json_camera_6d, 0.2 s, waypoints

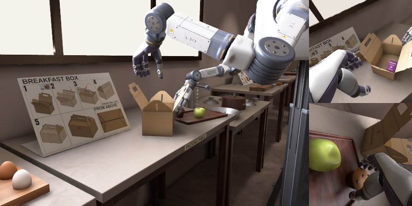R 144 43 1327, -35 91 24, -29 14 -95, 77, tips 15 3 125, 21 94 126, 4 94 125, -13 96 121, -28 96 106. L -4 -108 857, 20 86 46, 67 22 -71, 59, tips 15 -10 125, 21 -84 126, 4 -84 125, -12 -85 122, -27 -87 109. Base. Camera 1138, 0 -98 -19
{"right": {"position": [0.144, 0.043, 1.327], "rotation": [0.890, 0.402, -0.214, -0.289, 0.136, -0.947], "gripper": 0.077, "thumb": [0.015, 0.003, 0.125], "index": [0.021, 0.094, 0.126], "middle": [0.004, 0.094, 0.125], "ring": [-0.013, 0.096, 0.121], "little": [-0.028, 0.096, 0.106]}, "left": {"position": [-0.004, -0.108, 0.857], "rotation": [0.719, -0.449, 0.530, 0.665, 0.224, -0.712], "gripper": 0.059, "thumb": [0.015, -0.010, 0.125], "index": [0.021, -0.084, 0.126], "middle": [0.004, -0.084, 0.125], "ring": [-0.012, -0.085, 0.122], "little": [-0.027, -0.087, 0.109]}, "base": [0.000, 0.000, 0.000]}

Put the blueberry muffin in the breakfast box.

{"right": {"position": [0.142, 0.049, 1.329], "rotation": [0.889, 0.404, -0.214, -0.290, 0.136, -0.948], "gripper": 0.081, "thumb": [0.015, -0.001, 0.124], "index": [0.021, 0.095, 0.125], "middle": [0.004, 0.095, 0.125], "ring": [-0.012, 0.095, 0.121], "little": [-0.028, 0.096, 0.106]}, "left": {"position": [-0.004, -0.108, 0.857], "rotation": [0.719, -0.450, 0.530, 0.665, 0.224, -0.712], "gripper": 0.060, "thumb": [0.015, -0.010, 0.125], "index": [0.021, -0.084, 0.126], "middle": [0.004, -0.084, 0.125], "ring": [-0.012, -0.085, 0.122], "little": [-0.027, -0.087, 0.109]}, "base": [0.000, 0.000, 0.000]}
